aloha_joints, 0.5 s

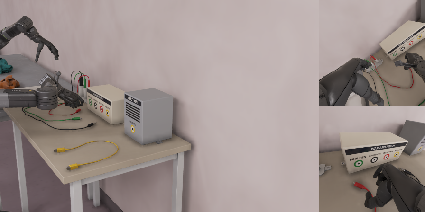R joints 95 31 -89 107 -136 89 -51, 569 -81 48, 32 34 -88, 73 -69 0, 27, tips 16 17 113, 16 75 108, 6 44 74, -10 40 66, -22 39 59. L joints 132 27 -83 94 90 -97 66, 473 75 308, 0 0 -100, -100 0 0, 96, tips 15 12 123, 21 -106 124, 4 -106 125, -13 -107 122, -28 -104 102. Torso joints 241. Base. Camera -139 -2013 702, 53 79 -31, 83 -55 2
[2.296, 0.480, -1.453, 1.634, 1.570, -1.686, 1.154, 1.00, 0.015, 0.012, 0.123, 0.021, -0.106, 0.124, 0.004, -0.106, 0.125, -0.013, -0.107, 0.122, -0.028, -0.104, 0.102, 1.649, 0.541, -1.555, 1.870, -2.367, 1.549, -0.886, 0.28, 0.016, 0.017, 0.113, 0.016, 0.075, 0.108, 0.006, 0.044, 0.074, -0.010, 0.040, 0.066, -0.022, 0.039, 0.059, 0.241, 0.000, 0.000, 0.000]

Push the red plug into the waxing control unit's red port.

[2.296, 0.480, -1.453, 1.635, 1.571, -1.686, 1.154, 1.00, 0.015, 0.012, 0.123, 0.021, -0.106, 0.124, 0.004, -0.106, 0.125, -0.013, -0.107, 0.122, -0.028, -0.104, 0.102, 1.626, 0.504, -1.564, 1.852, -2.412, 1.567, -0.809, 0.30, 0.016, 0.016, 0.106, 0.016, 0.078, 0.107, 0.006, 0.044, 0.075, -0.010, 0.041, 0.066, -0.021, 0.039, 0.060, 0.241, 0.000, 0.000, 0.000]
